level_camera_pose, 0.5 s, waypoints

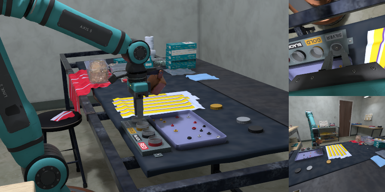R -40 414 1254, 0 100 0, -28 0 96, 26. Camera 464, -1 27 96, 100 5 0
R490604564500600500472500596026

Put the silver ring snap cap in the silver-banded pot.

R508595569
